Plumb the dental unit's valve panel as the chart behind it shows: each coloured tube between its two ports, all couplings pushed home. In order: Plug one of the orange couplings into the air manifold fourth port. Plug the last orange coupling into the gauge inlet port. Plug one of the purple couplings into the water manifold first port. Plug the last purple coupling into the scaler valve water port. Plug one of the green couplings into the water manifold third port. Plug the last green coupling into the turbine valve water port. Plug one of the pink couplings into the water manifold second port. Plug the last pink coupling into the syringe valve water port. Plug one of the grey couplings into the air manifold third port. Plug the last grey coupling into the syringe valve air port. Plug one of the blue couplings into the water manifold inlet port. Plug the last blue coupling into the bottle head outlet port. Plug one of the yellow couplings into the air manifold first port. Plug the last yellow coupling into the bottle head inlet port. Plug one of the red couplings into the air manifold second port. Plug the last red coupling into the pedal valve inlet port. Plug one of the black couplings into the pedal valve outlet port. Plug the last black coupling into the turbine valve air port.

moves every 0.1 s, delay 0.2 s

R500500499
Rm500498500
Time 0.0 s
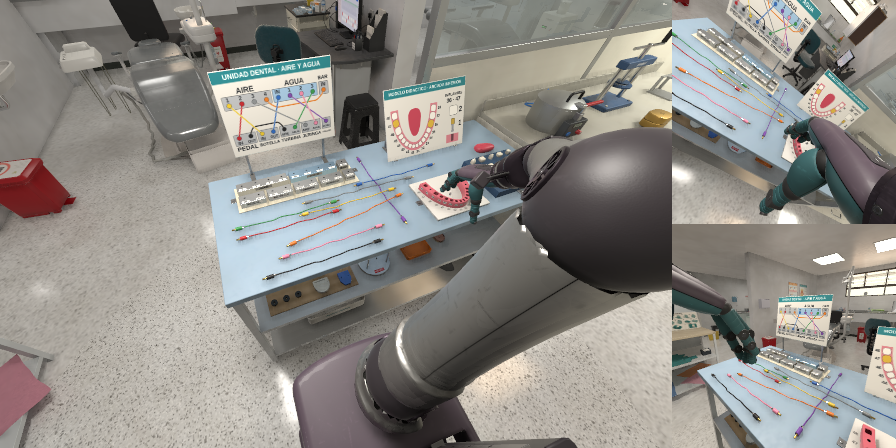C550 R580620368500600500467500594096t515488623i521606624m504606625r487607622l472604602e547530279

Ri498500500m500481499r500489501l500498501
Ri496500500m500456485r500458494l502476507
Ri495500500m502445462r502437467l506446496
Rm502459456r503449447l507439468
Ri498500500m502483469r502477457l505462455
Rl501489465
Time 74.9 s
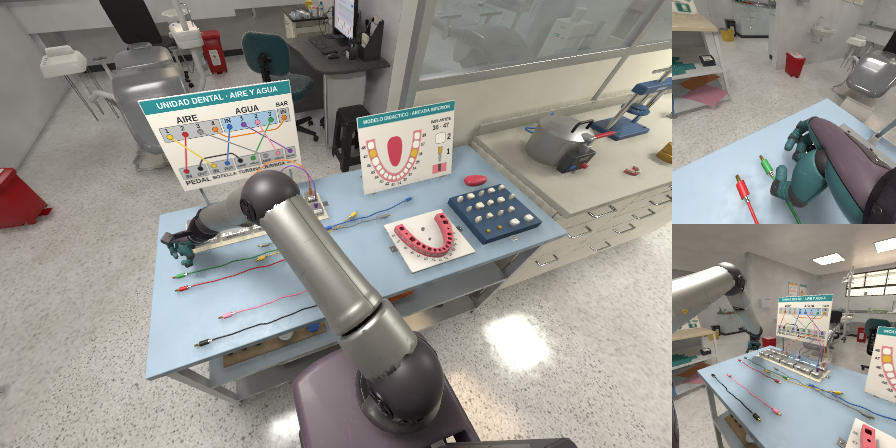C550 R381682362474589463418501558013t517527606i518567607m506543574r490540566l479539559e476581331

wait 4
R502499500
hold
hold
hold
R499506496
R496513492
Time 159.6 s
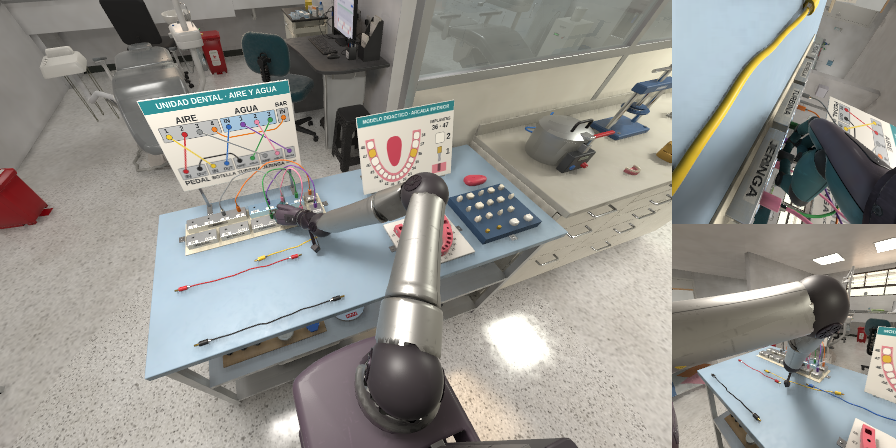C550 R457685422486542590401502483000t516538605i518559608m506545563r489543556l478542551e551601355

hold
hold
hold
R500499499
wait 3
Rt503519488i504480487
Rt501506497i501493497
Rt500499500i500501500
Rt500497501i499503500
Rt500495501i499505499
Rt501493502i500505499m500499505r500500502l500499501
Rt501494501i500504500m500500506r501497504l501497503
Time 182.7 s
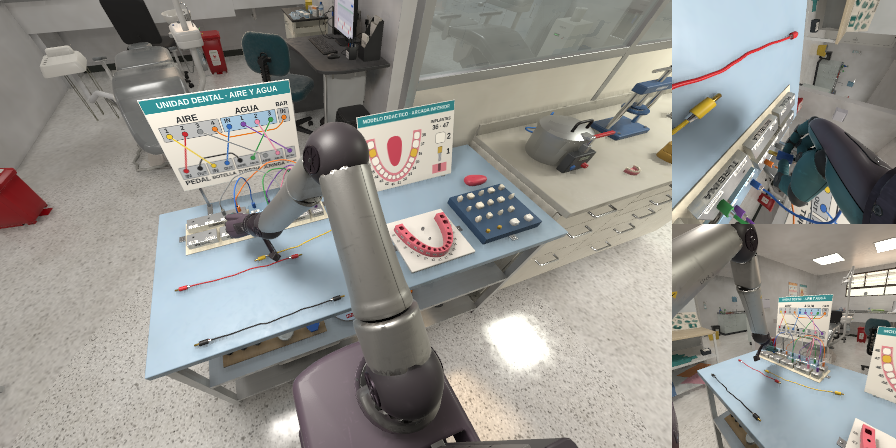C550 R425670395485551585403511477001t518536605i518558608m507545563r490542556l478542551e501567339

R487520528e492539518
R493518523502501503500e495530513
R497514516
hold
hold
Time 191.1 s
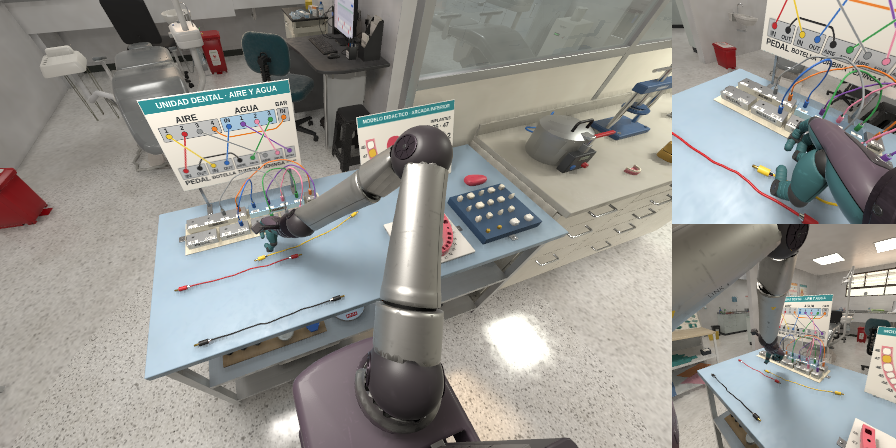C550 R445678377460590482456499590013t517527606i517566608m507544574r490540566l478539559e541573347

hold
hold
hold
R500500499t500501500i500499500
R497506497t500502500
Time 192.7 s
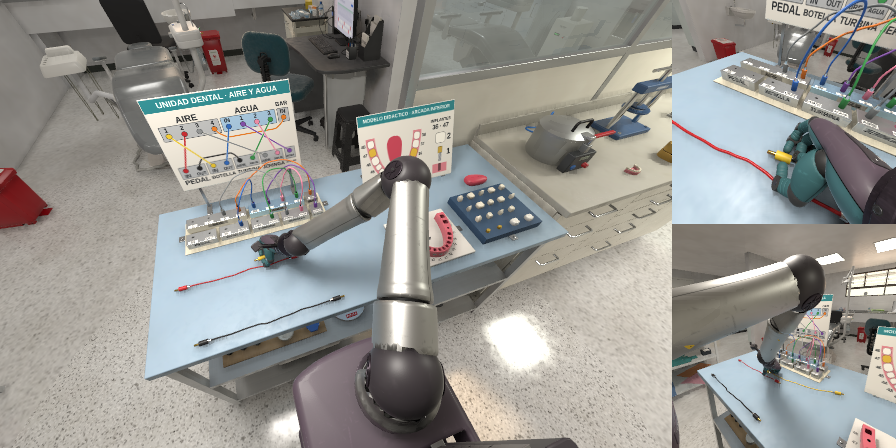C550 R440696374459589480457500590006t518532606i518562607m506543574r490540566l479539559e539590355

hold
Ri500495500
Rt500499500i500499500
Rt500503498i501496498m500500499r500500499l500500499
Rt501508496i502492496m500500497r500500497l501500497
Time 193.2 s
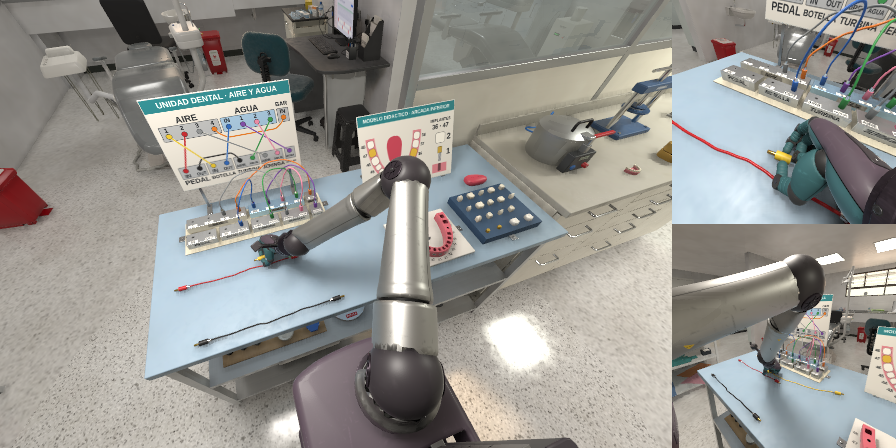C550 R440696374459589480457500590003t518534607i518559608m506543574r490540566l479539559e539590355

Rt501511495i502490495
Ri501490495m500500497r500500497l501501497
Ri501490495m500500497r500500497l501500497
Rm500500497l500500498
Rt501510495m500500497r500500497l500500498
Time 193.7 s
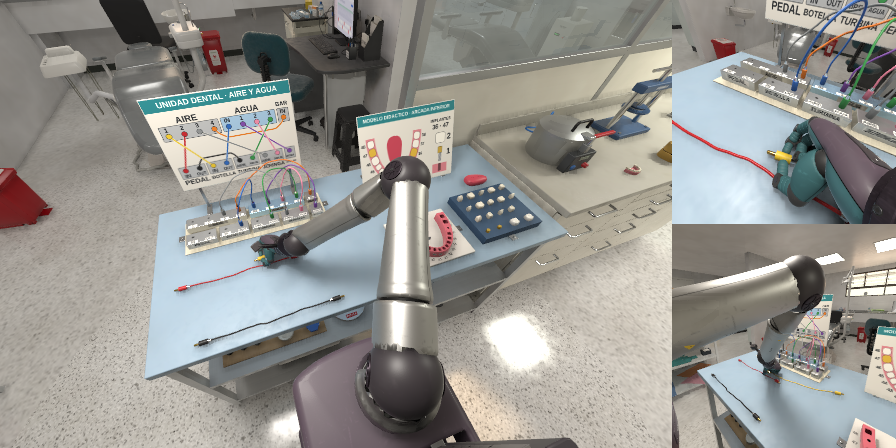C550 R440696374459589480457500590001t518535606i518557607m506544570r490540562l479539556e539590355

hold
Rm500500497r500501497l500501498
hold
R501500498t501512494i503488494m500500497
R500494497t501517491i503484491m500501498r499501499l500501499
R498485495i501483490r499501499
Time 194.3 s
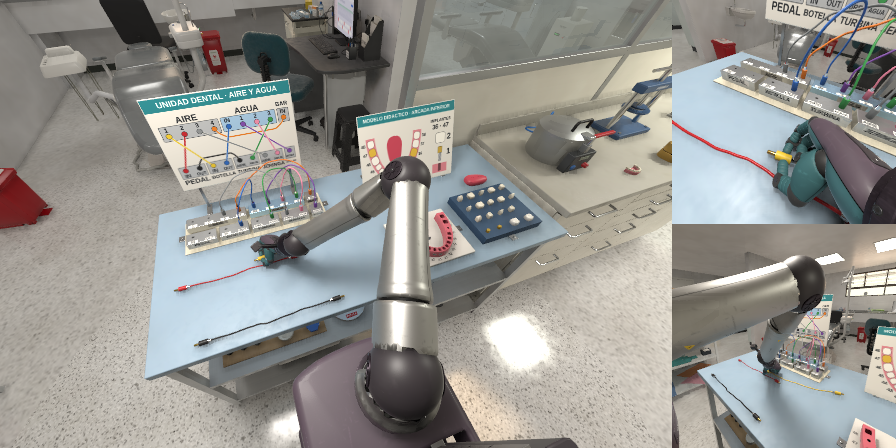C550 R440696374459589481457500590001t518535605i519557607m507544565r490541558l479540552e539591355

R492474488501499499500i496486492m500501499l500501499
R485465479503498499500t503512494i500489494m500501498r500501498l500501499
R474463465507495497500t503508496i500492496e470462486
R465465453512492495500m500500499r500501499e458464484
R456471442518489492500e441467482
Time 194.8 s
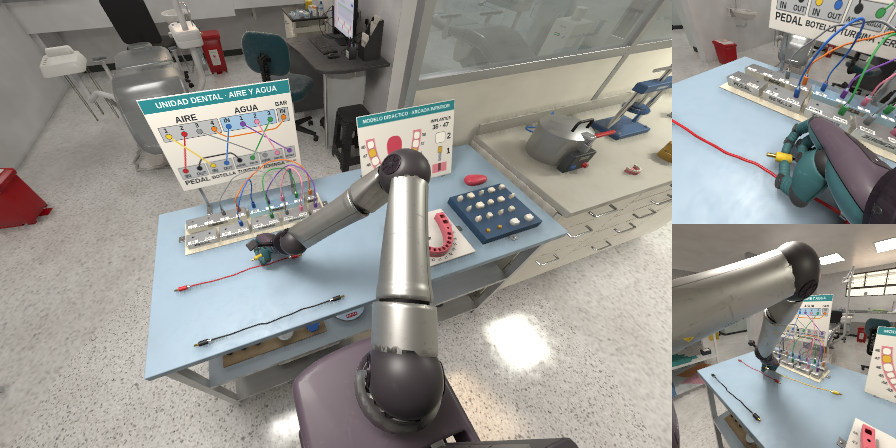C550 R438689371460590481456499590001t516535606i521557608m506545563r490542557l478542551e536583352

R450476437522486490500m500500501e429471477
R446481435524485489500t501509496e421477472
R444484435525484489500e418484467
R443487437526484489500e418491462
R440489439526484489500e421497458
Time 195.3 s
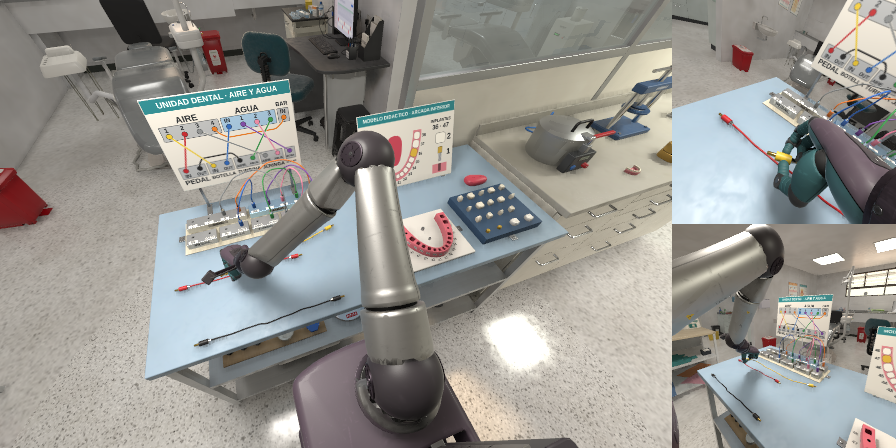C550 R418678347473596501440483578002t517534606i518557608m506545563r490543556l478542551e506569342

R436490444526484489500e425504455
R432490452526484489500
R427489469526484489500
R426489491526484489500
R434489522525484490500t500510495i502489494
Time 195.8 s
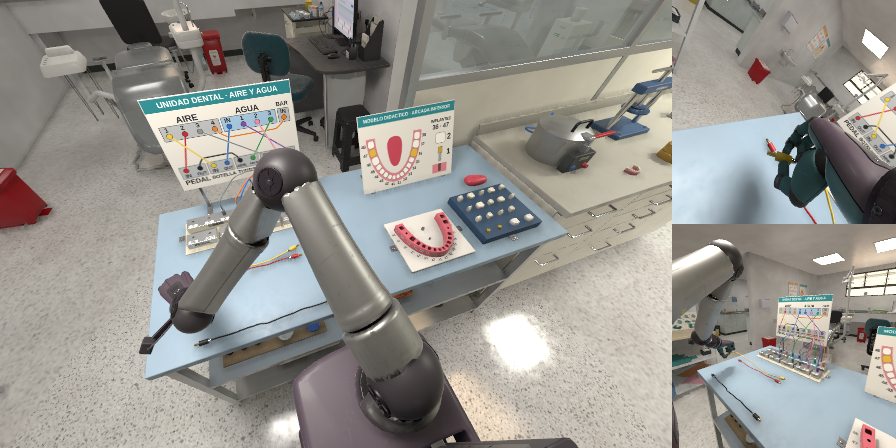C550 R395674327484595528422470555002t516534606i518557608m506545563r490543556l478542551e481569328

R446491548525484490500t501512494i503488493e479520491
R463494569525483490500t501514493i503486492e490519503
R477497579526483489500t502516492i503485490e496519511
R489500584526483489500t502517491i503484489e502518516
R498502585526483490500t503518490i504483488
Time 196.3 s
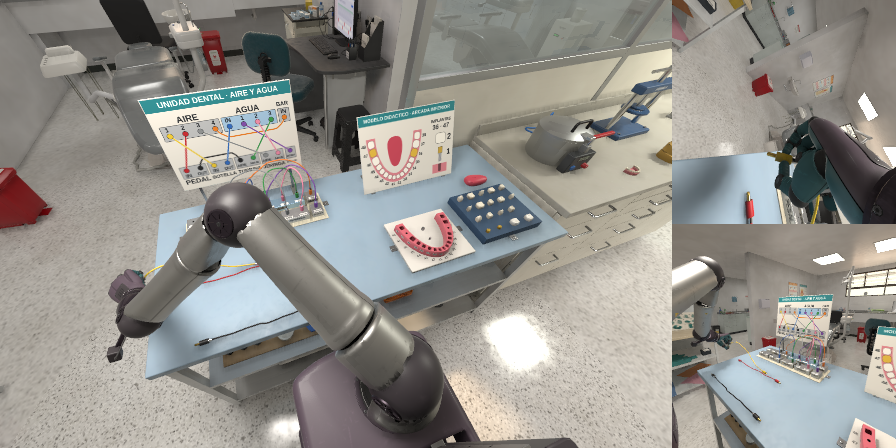C550 R369670340488579560407470521001t515535606i518557608m506545563r490543556l478542551e467577319

R504505586526483490500
R509508586525484490500i503483489
R512510584524485490500e513530530
R513512581521486491500e515536533
R514513575516489493500e518538533
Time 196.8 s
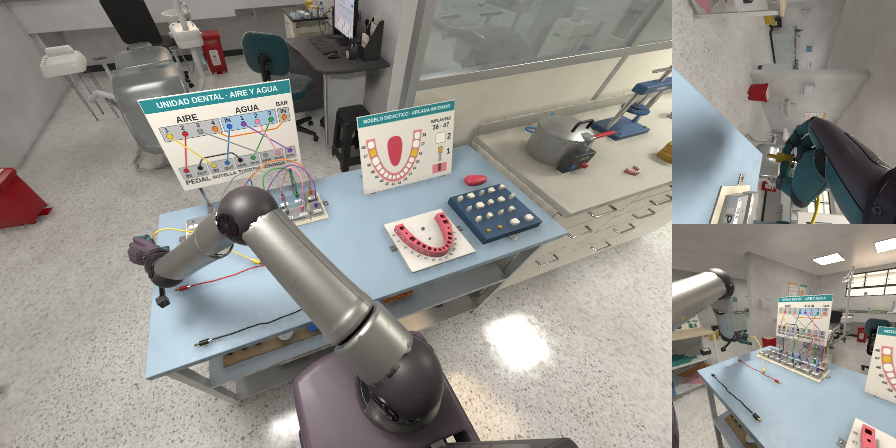C550 R366670375482555581402483490001t514535606i519557607m506545563r490543556l478542551e469586327

R514513567511493495500e518539530
R512513556506496497500
R509513546
R506512534
R505511525t503514493i503486492
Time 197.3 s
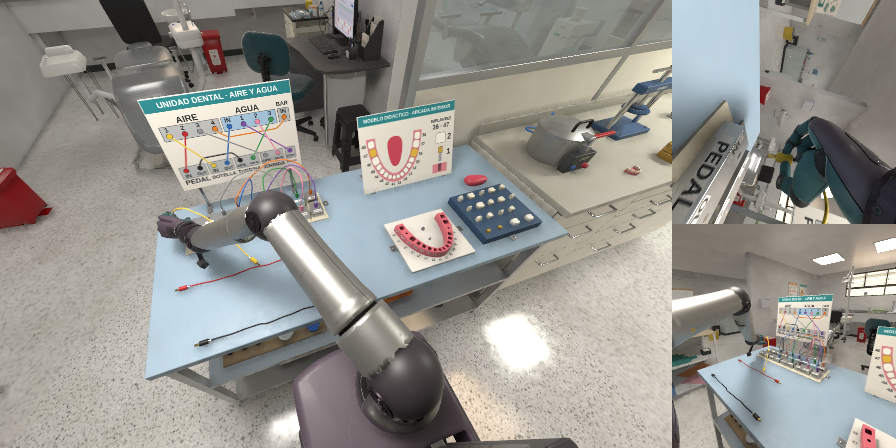C550 R370675403476541588403495476001t514535606i519557607m506545563r490543556l478542551e475601338

R503507514t502509496i502490495m500500499r500501499
Rt502508497i502492496
hold
hold
hold
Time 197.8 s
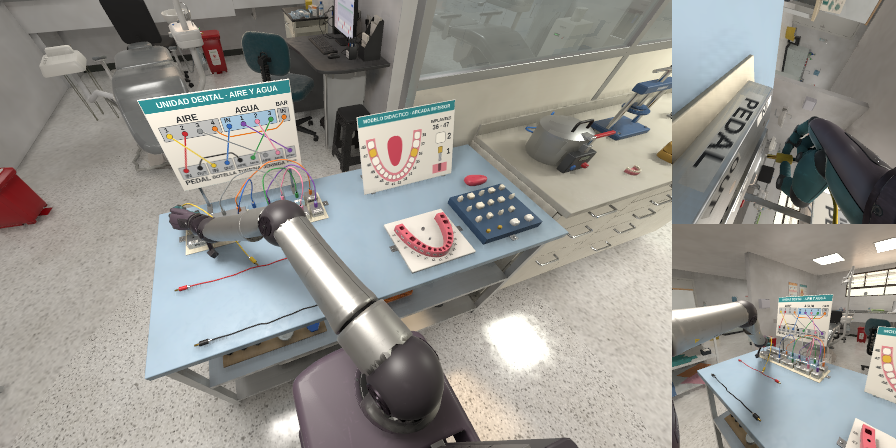C550 R371679412476540588403495475001t514535606i519557608m507545562r490543555l478542551e477607340

hold
hold
hold
hold
hold
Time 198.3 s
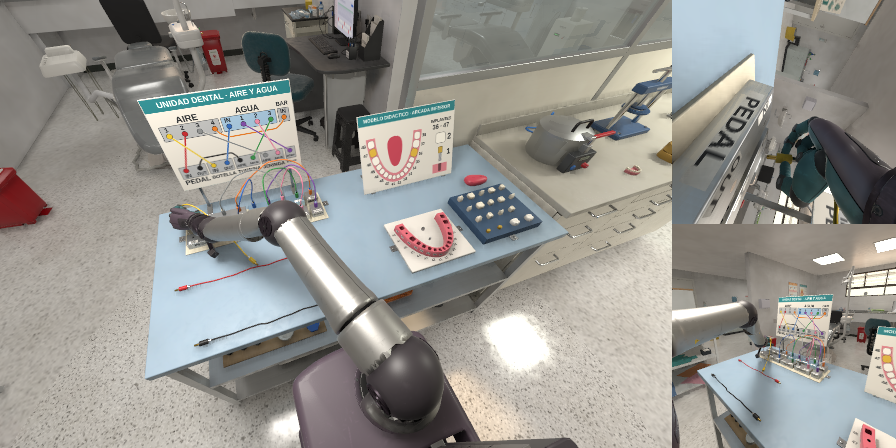C550 R371679412475540588403495475001t514535606i520557608m507545562r490543555l478542551e477607340

hold
R500499498500500501500
R499500498500500502500
R498501497500500503500
R498501498500500504500
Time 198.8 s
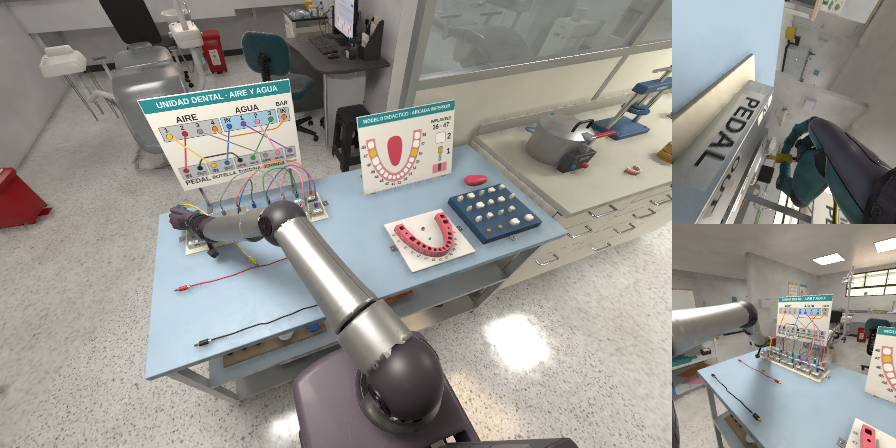C550 R371679412475540588403495475001t514535606i520557608m507545562r490543555l478542551e477608340

R499502498
R500502499
R500503499
R501504499
R501504499
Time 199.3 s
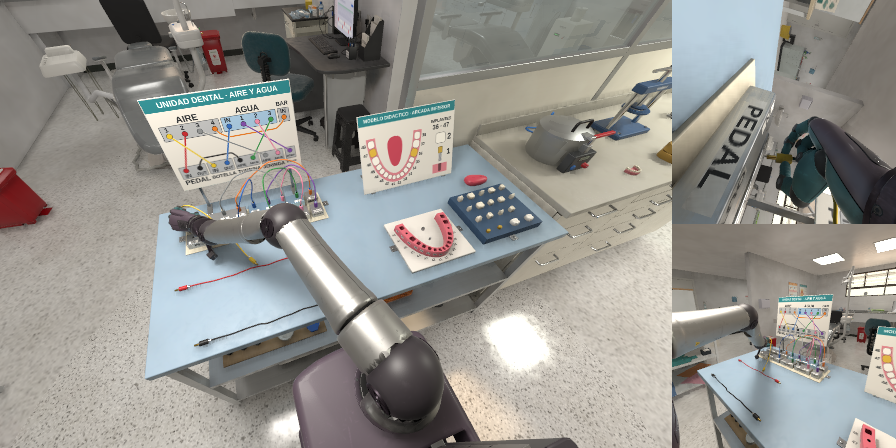C550 R370680411474539588403491475001t514535606i520557608m507545562r490543555l478542551e477611341

R502503499
R503502500
R505501500
R505500500
R505500500t502509495m500500501r500500501
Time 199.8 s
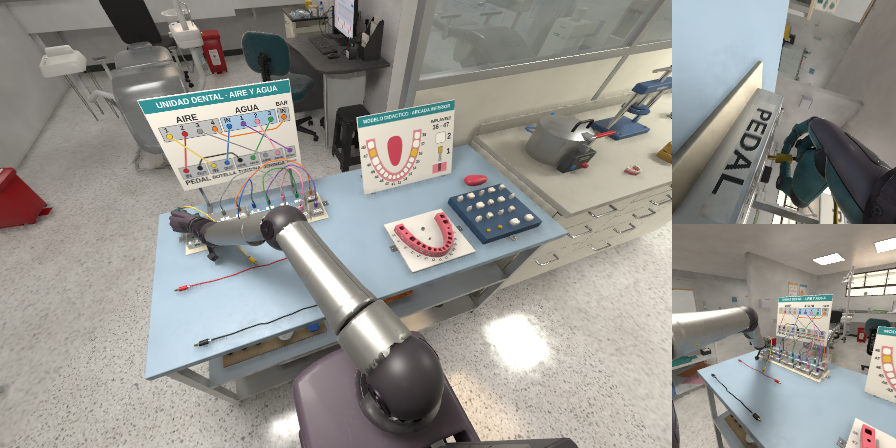C550 R370682411474539588404491475001t514535606i520557608m507545562r490543555l478542551e477612341

Rt502511494i501489494
Rt502513493i501488492
Rt502514492i501486491
Rt503516491i501485490
Rt506518490i501483489
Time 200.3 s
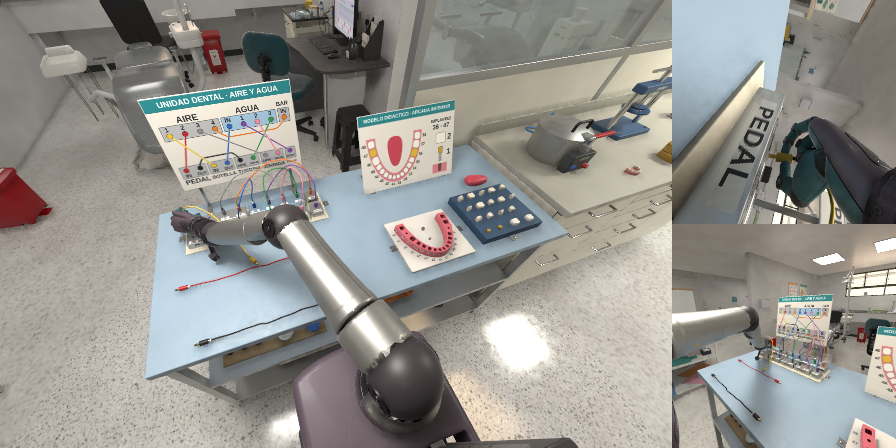C550 R371682411474539588404491475001t514536606i521557608m506545563r490543556l478542551e477611341

hold
hold
hold
hold
hold
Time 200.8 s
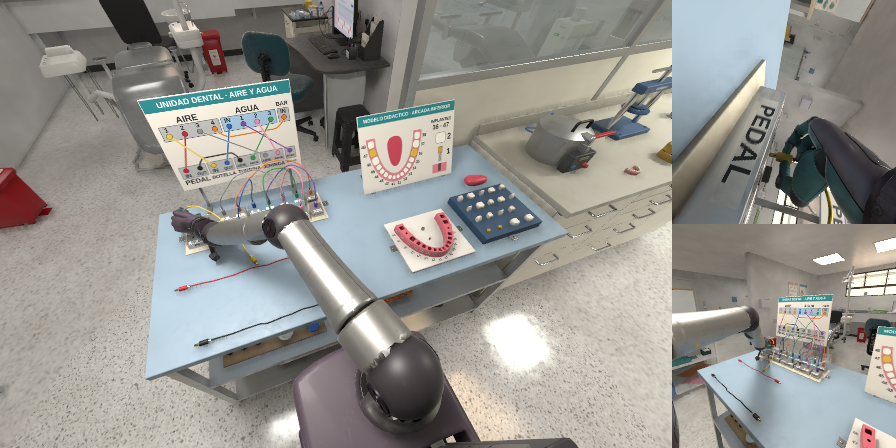C550 R371682411474539588403491475001t515535606i519557607m506545563r490543556l478542551e478611341

R502504499t505521487i504480487
R504507500t506526482i505476482
R505511500t507527481i506475481
R505514501t507527481i506475480
R505514501
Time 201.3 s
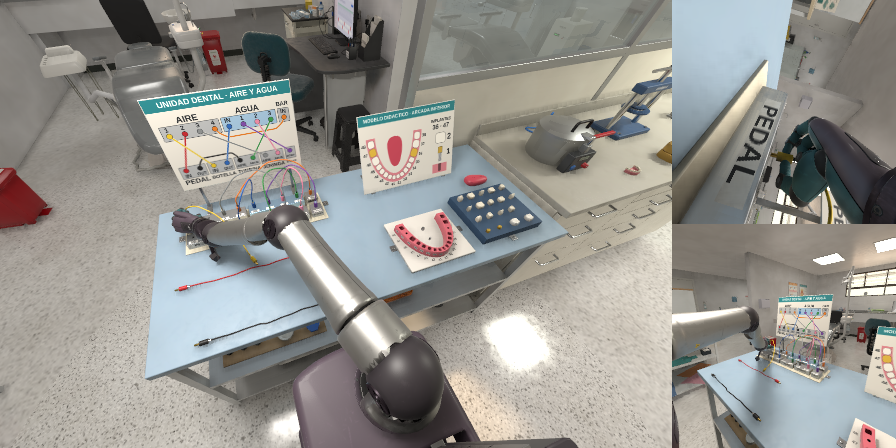C550 R372683412474539588403491475000t515536605i519557608m506545563r490543556l478542551e478613342

R504515501
R504515499t507525482
R504514498
R504509497
R504509496
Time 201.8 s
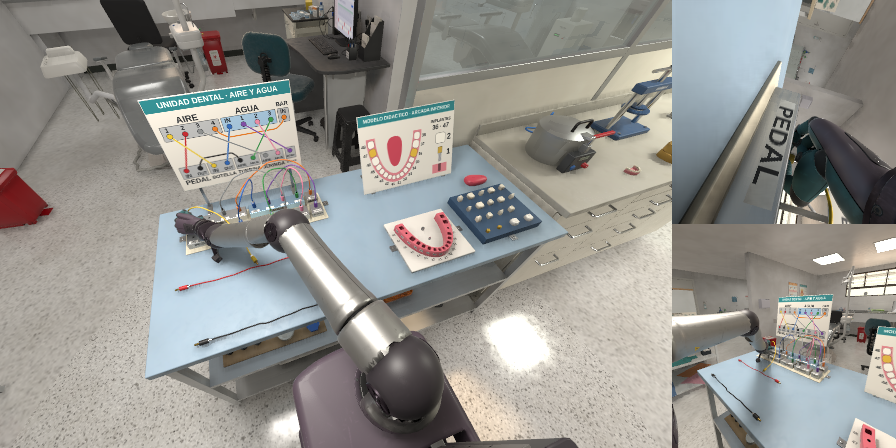C550 R372685413474539588404490476000t514538604i518559607m506545563r490543556l478542551e477615342

R503505497
R501501497
R501500497
hold
R501501498
hold
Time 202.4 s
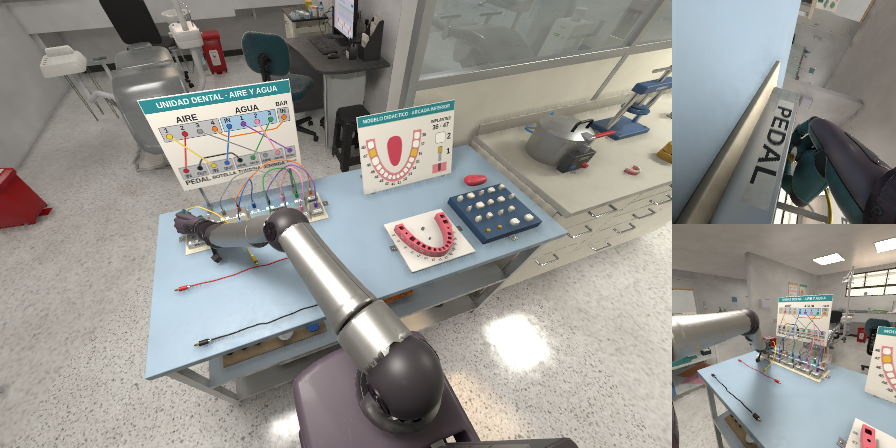C550 R372685412474540588403491476000t515538605i518559607m506545563r490543556l478542551e477614342

hold
hold
R501499499
hold
hold
R501499499
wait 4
Rt504519488i504480488
Rt501506497i501493497
Rt500499500i500501500
Rt500497500i499503499
Rt501495500i500505499
Rt502493502i499506500m500499505r500500503l500499501
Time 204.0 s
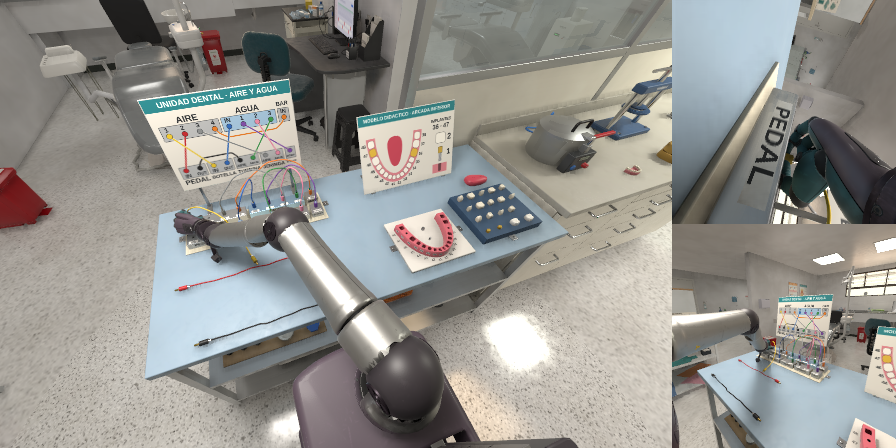C550 R372685412474540588404491475003t515535605i518560608m506545563r490543556l478542551e477614341

Rt502494501m500499506r500498506l501498505
Rt502498500i500502500m500500506r500496505l500498504
R502497498t501500500m500500506r500498505l501498506
R504495493i500499500m500499505r500500502
R506492485m500499504r500500502l501500504
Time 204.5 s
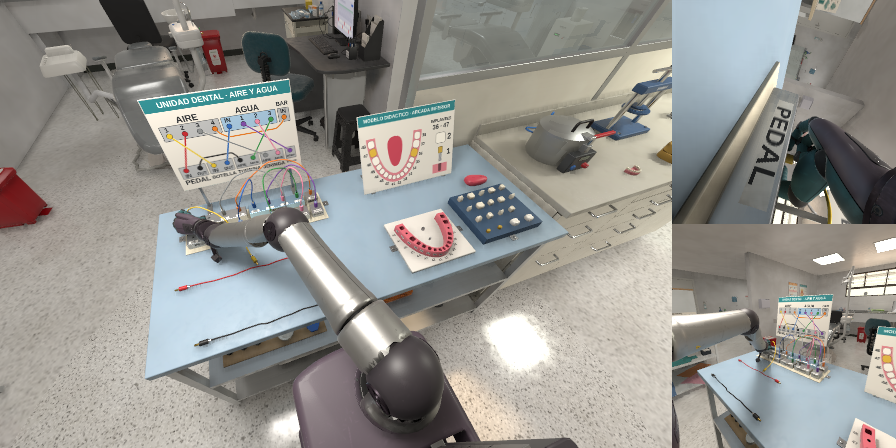C550 R372685412474540588404491475012t517528606i518566607m506544570r490540562l478539556e477614341

R509484476r500500502l500500502
R514475469497500499500
R521467466489499495500r500500502
R529463467479497491500
R536465470470495487500
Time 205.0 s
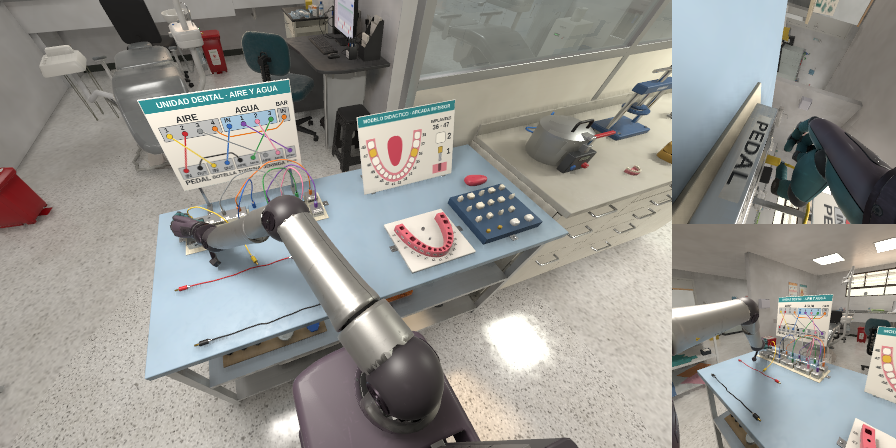C550 R375678402474543587404491475011t517529607i517565608m507543574r490540565l478539559e480599341

R542470474464494485500t500498500i500501500
R547476478461494483500
R551482482460494483500t500499500i500501500
R553487484459494483500e528485506
R554491485459494483500e521497508
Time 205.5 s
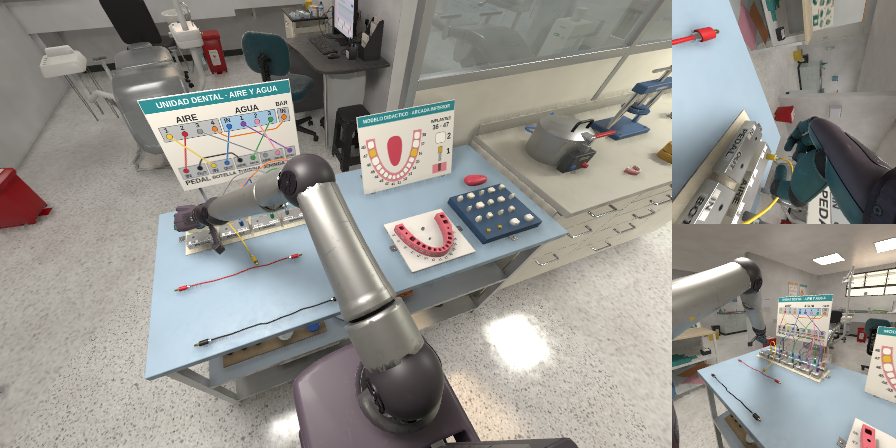C550 R392669391481581555405498470012t517527607i517566608m507543574r490540566l478539559e494577342

R555496486459494483500
R555500487459493483500
R554507488460493483500
R551513489462494484500
R544518490465495485500
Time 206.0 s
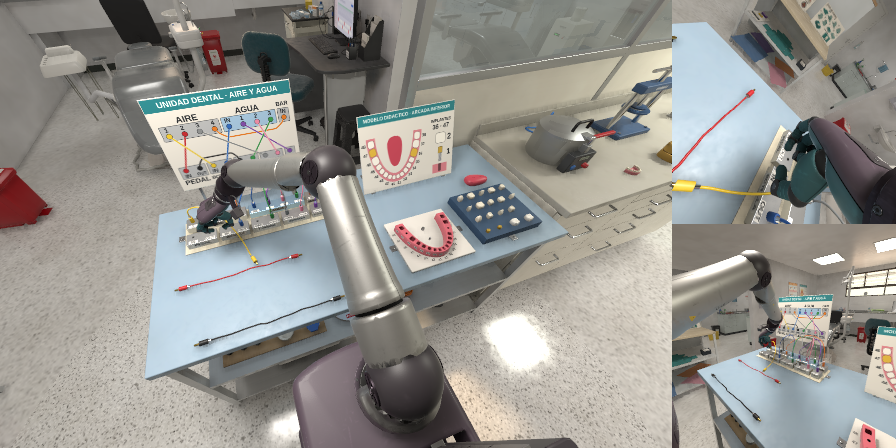C550 R414669383500600502408501462012t517528607i517566608m507543574r490540566l478539559e501580346

R537522491470495487500
R529527492476496489500
R522530492483497492500
R515528494490498495500
R509522495
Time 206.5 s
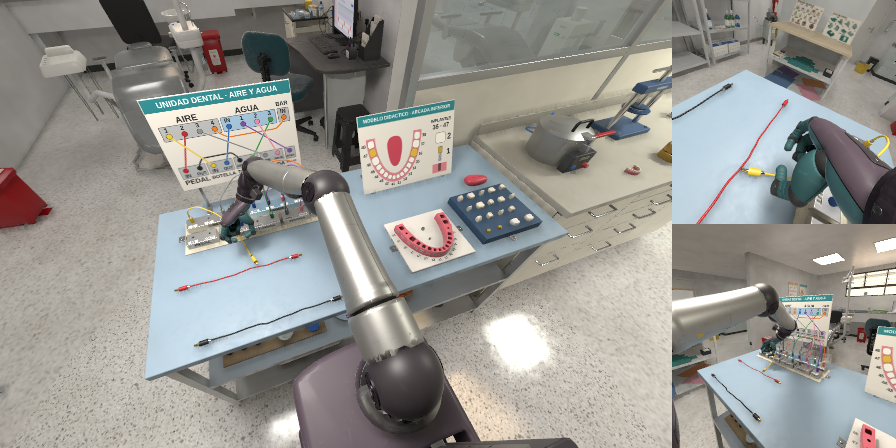C550 R429678378518591463410500456012t517528607i517566608m507543574r490540566l478539559e498600351

R505513497
hold
hold
hold
R502501499t500501500i500499500
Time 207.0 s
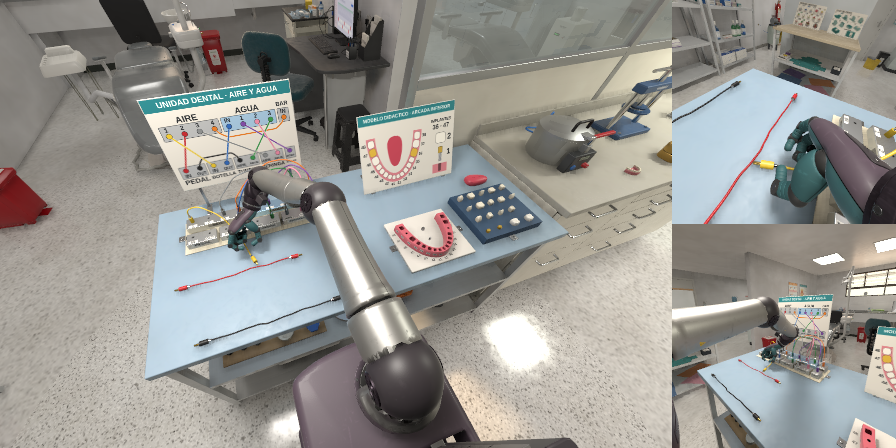C550 R431684377520589460411500455012t517528607i517566608m507543574r490540566l478539559e497605352

R504507495t500502499i500498499
R506514491500501500500t501506498i501495498m500500498r500500498l500501498
R508519488t500502499i500498499m499500500r500500499l501500500
R508522487499501500500t501505499i501496499m500500498r500500498l501500499
R507522489t500499501i500500501m500500501r500500501l500500501
R505520491t500503499i500496499m500500499r500500499l500500499
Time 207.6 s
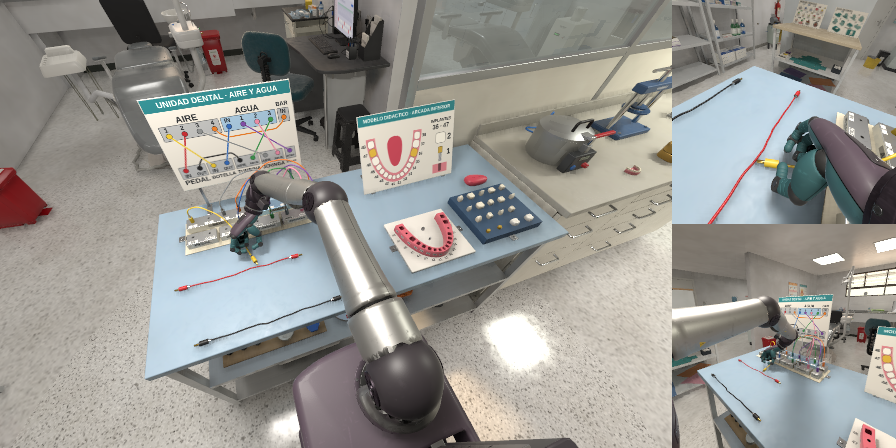C550 R432688375520589460410500455007t518531605i518563606m506543573r490540565l479539559e499605352

R504516494t499498501i499502501m500500502r500500501l500500501
R503512496
hold
hold
Ri500500501
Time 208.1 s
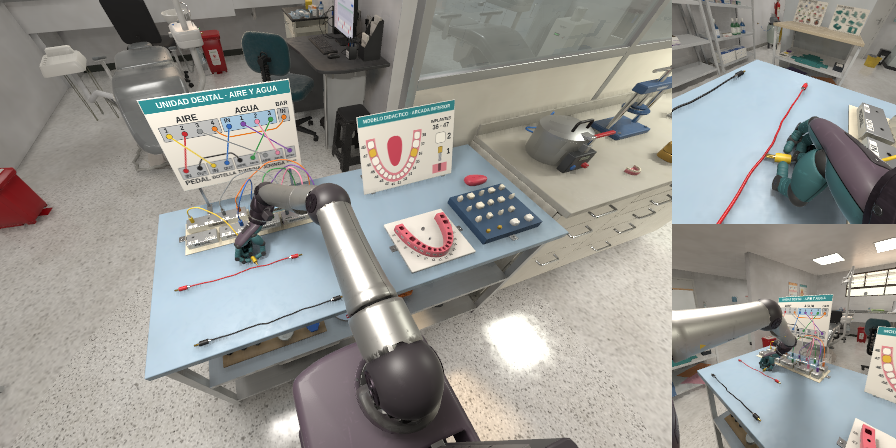C550 R434696372520589459410500456006t518532606i518563607m506543574r490540566l479539559e500607353

Rt500504501i500496501
hold
Ri501495500
Rt499498500i500499500
Rt500502498i501496498m500500499r500500499l500500499
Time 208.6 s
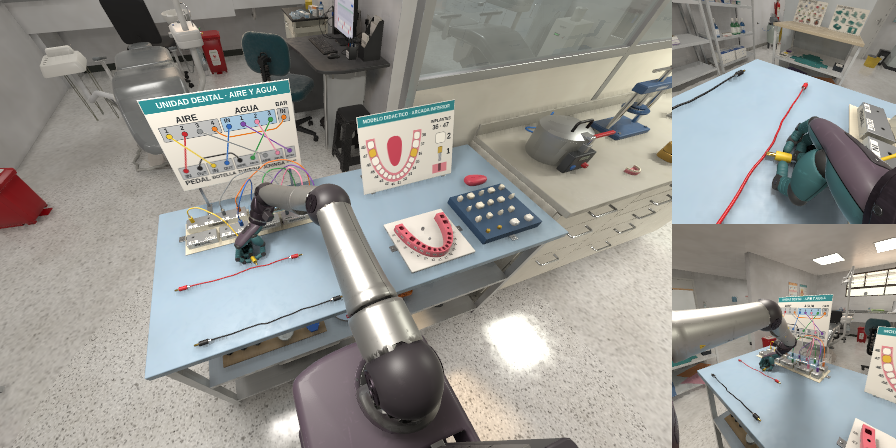C550 R434696372520589459410500456003t518534606i518561608m506543574r490540566l479539559e499607353

Rt500507496i501492496m500500497r500500497l500500497
R502502499t501510495i502490495m500500497l501500497
Rm500500497r500500497
Rm500500497r500500497l501501498
Rt500509496i501491496m500500497l501500498
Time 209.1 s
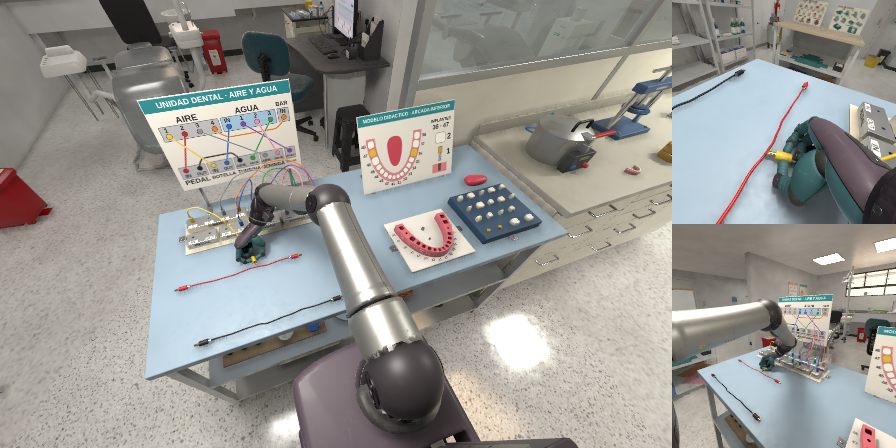C550 R434696372520589459410500456001t518535605i519558606m506543571r490540563l479539557e499608353

Rm500500497r500500497l500500498
Rm500500497r500500497l500500498
hold
Rm500500497r500501498l500501498
R501500499t501511495i502489495
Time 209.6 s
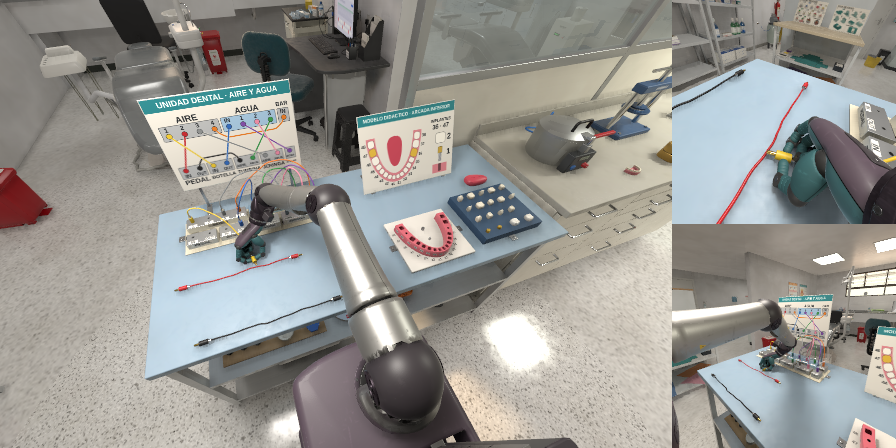C550 R434696372520589459410500456000t518535605i519558606m506543566r491540559l479540553e499608353

R501494499t501516492i503485492m500501498
R501485500501500500500t501517491i503484491r499501499l500501499
R500472500505501502500t501515492i503485492m500501499
R498461500510502504500t501511495i502489495m500501498r499501498l500501499
R496457500519504507500t501507497i501492497l500501499
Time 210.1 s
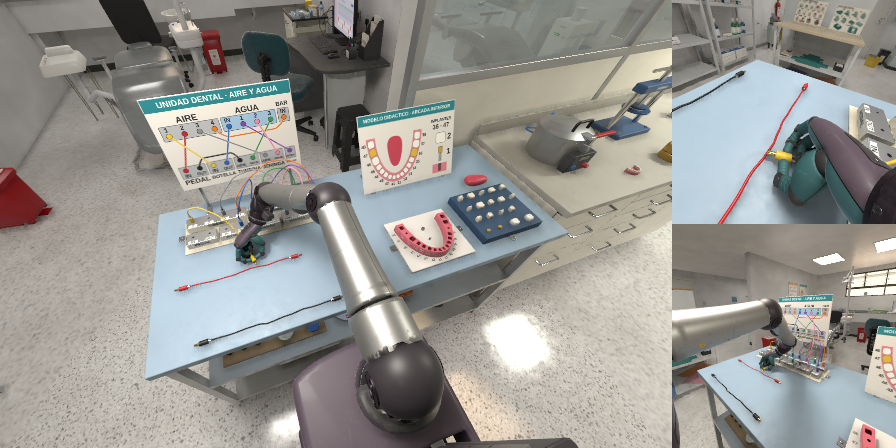C550 R434693372520590460410500456000t518536605i519558607m506544563r490542557l478541552e501604353

R493456500527505510500r500501499
R490456502534506513500
R486457502537507514500t501509496i501491495m500500501r500501500
R480460504539508515500t501511494i502489494
R474465507540508515500t500508496i501492496
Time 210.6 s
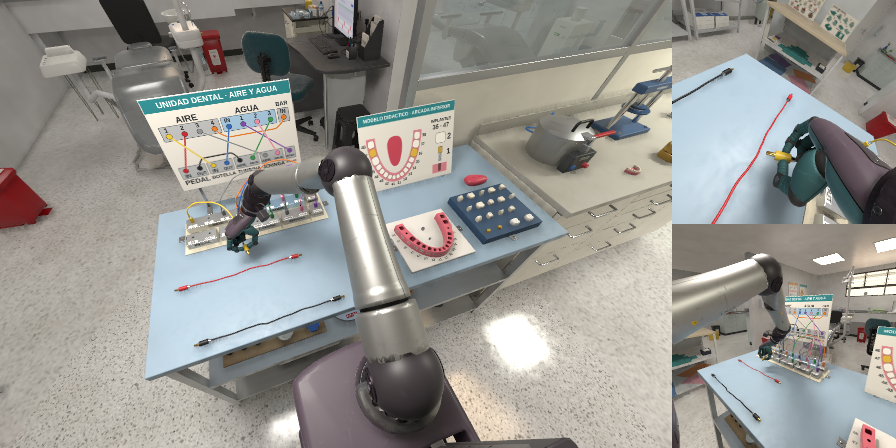C550 R430677374507599489408502462001t518535606i519558608m506545562r490542556l478542551e508581349

R468473511540508515500t501510495i502490495
R465481515540508515500t501512494i501489493
R465492520540508515500t501514493i502487492
R467501524540508515500t502515491i503486491
R472509527539507514500t502517490i503484490
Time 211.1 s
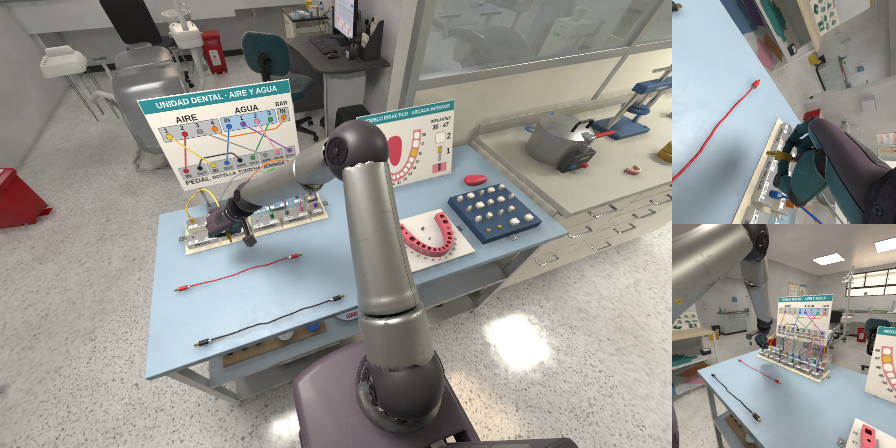C550 R416665381488586549403501475001t517535606i519558607m506545563r490543556l478542551e510562338

R477515528537507514500e470539516
R483520528534506513500e473549520
R487524528529506511500e476554521
R491526528520504507500
R493526526511502504500
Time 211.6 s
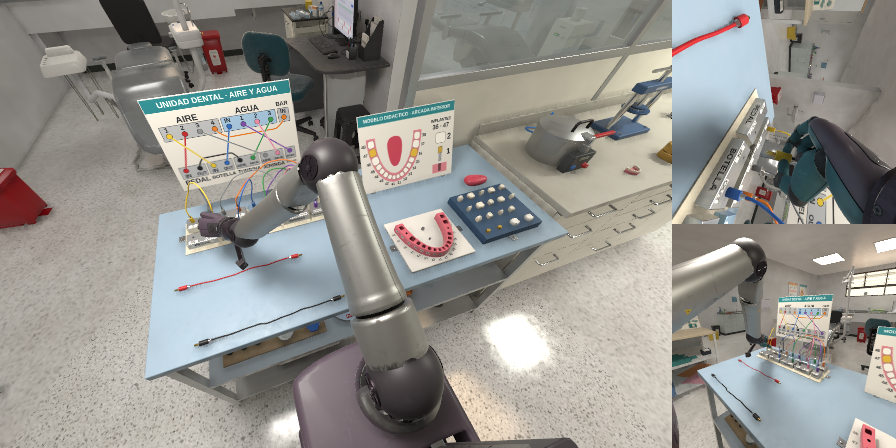C550 R406669394482549585402493483001t517536606i519558607m506545563r490543556l478542551e499576343

R497522522t502515491i503485491
R498518516t502511494i502489494m500500499r500501499
R500511509t501507497i501493497
R500505504
hold
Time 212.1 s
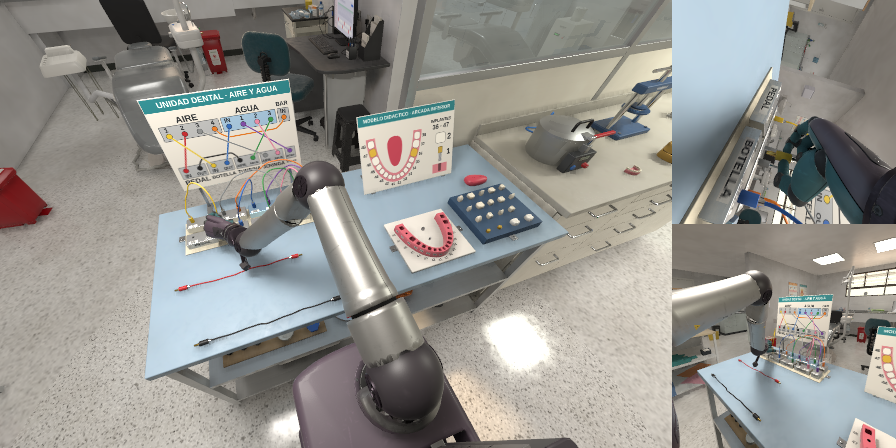C550 R404678403482540590402491484001t518535606i518558607m506545562r490543555l478542551e495589347

Rt501508496m500500501
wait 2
R502501499502500501500
R502503499504500501500
R502505499504500501500
R501506500
